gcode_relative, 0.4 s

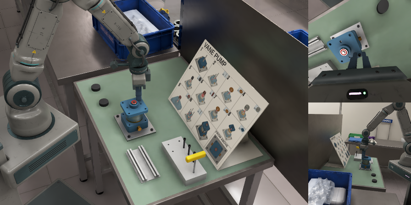R 409 -204 115, 0 0 -100, 71 70 0, 15. Base. Camera -439 -954 1047, 60 47 -65, 63 -78 1

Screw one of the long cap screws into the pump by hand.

G91 G1 X0.0 Y0.0 Z0.0 A0.0 B0.0 C-24.9 S8.0
